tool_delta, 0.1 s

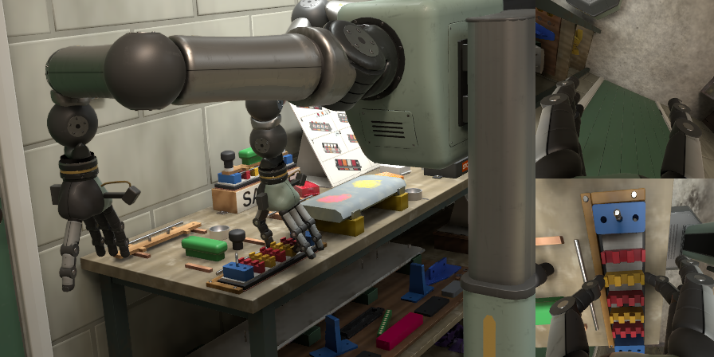R -2 545 1578, 7 99 10, 80 0 -60, 52, tips 0 -36 145, 23 78 145, 0 33 146, -23 87 142. L -315 428 1197, 0 100 2, -29 2 -96, 126, tips 0 75 145, 23 -72 148, 0 -73 147, -23 -72 148. Base. Camera 585, -2 25 97, 100 6 0

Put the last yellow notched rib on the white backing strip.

R500500500500500500486t500501500m500498500r500501500 L500498501500500506493t500493500i500505499m500507500r500505499 B500500500
